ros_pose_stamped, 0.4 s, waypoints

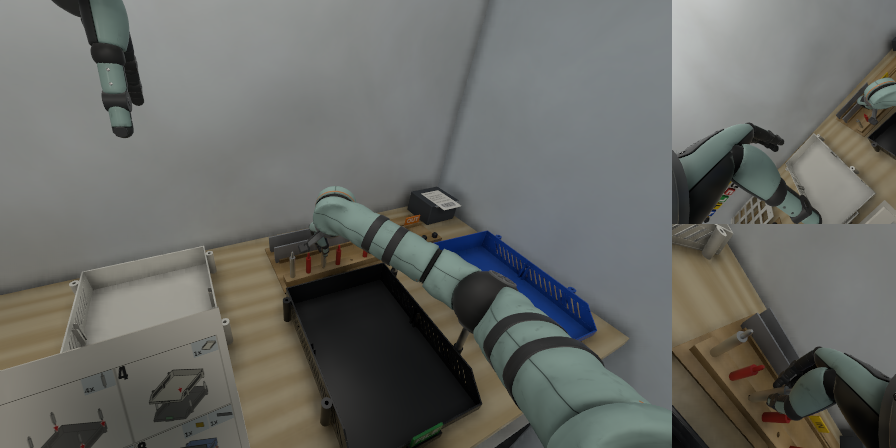R 674 -295 81, 0 -23 -97, 100 0 0, 5, tips 15 30 104, 17 50 105, 3 44 105. L 467 -3 479, -1 0 -100, -100 0 1, 81, tips 13 10 103, 18 -89 104, 3 -90 105. Base. Head -26 26. Camera 154 -42 550, 73 -39 -56, -44 -90 6
right_pose: {position: {x: 0.6741, y: -0.2945, z: 0.0815}, orientation: {x: 0.701, y: 0.703, z: -0.083, w: 0.080}}
right_gripper: {position: 0.0048}
right_thumb: {thumb_x: 0.0147, thumb_y: 0.0299, thumb_z: 0.1040}
right_index: {index_x: 0.0175, index_y: 0.0501, index_z: 0.1053}
right_middle: {middle_x: 0.0030, middle_y: 0.0444, middle_z: 0.1052}
left_pose: {position: {x: 0.4674, y: -0.0032, z: 0.4785}, orientation: {x: 0.708, y: -0.707, z: -0.003, w: 0.001}}
left_gripper: {position: 0.0806}
left_thumb: {thumb_x: 0.0127, thumb_y: 0.0103, thumb_z: 0.1033}
left_index: {index_x: 0.0178, index_y: -0.0890, index_z: 0.1043}
left_middle: {middle_x: 0.0034, middle_y: -0.0895, middle_z: 0.1052}
base: {forward: 0.0000, left: 0.0000, turn_left: 0.000}
head: {pan: -0.457, tilt: 0.461}

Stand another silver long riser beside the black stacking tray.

right_pose: {position: {x: 0.6692, y: -0.2927, z: 0.1191}, orientation: {x: 0.707, y: 0.697, z: -0.083, w: 0.079}}
right_gripper: {position: 0.0000}
right_thumb: {thumb_x: 0.0135, thumb_y: 0.0372, thumb_z: 0.1018}
right_index: {index_x: 0.0169, index_y: 0.0464, index_z: 0.1037}
right_middle: {middle_x: 0.0036, middle_y: 0.0387, middle_z: 0.1025}
left_pose: {position: {x: 0.4671, y: -0.0031, z: 0.4787}, orientation: {x: 0.708, y: -0.707, z: -0.003, w: 0.001}}
